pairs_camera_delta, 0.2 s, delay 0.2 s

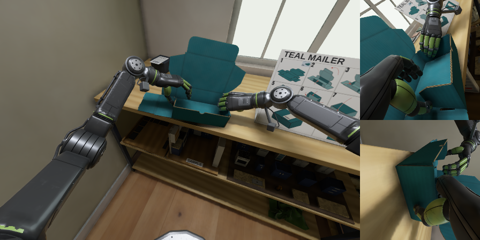R 205 -53 654, -21 5 98, -98 -1 -21, 2, tips 17 45 121, 20 63 126, 4 61 126, -12 60 120, -27 58 109. L 3 -89 610, 33 62 71, -91 40 7, 57, tips 15 -11 124, 21 -82 125, 4 -83 126, -13 -83 122, -28 -85 109. Base. Camera 1311, 0 -72 -70

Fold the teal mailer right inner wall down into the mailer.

R: position x=+0 y=+3 z=+3 rotation rx=+0.0 ry=-0.5 rz=-3.6 grip=-2 thumb thumb_x=-4 thumb_y=+25 thumb_z=-14 index index_x=+0 index_y=-19 index_z=-7 middle middle_x=+0 middle_y=-8 middle_z=-4 ring ring_x=-1 ring_y=-1 ring_z=+0 little little_x=+1 little_y=+0 little_z=+0 | L: position x=+22 y=+9 z=+14 rotation rx=+0.3 ry=+0.8 rz=+0.4 grip=-2 thumb thumb_x=+0 thumb_y=-2 thumb_z=+0 index index_x=+0 index_y=+0 index_z=+0 ring ring_x=+0 ring_y=+0 ring_z=+0 little little_x=+0 little_y=+0 little_z=+0 | base forward=+0 left=+0 turn_left=+0.0
